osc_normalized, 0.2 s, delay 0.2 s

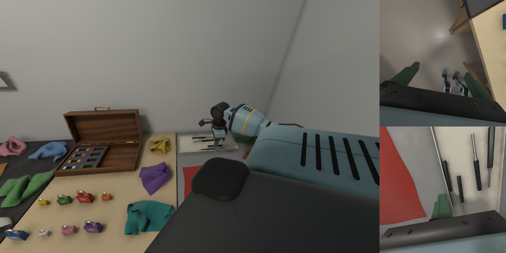R 349 -624 883, -1 1 -100, 63 -78 -1, 0. L 535 275 931, 0 0 -100, 0 -100 0, 110. Base. Head -54 34. Camera 128 -72 1401, 48 -67 -57, -81 -58 0

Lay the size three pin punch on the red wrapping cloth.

[0.037, -0.079, -0.025, -0.001, -0.001, 0.014, 0.53, 0.000, 0.000, 0.000, 0.000, 0.000, 0.000, -1.00, 0.000, 0.000, 0.000, 0.000, 0.000]
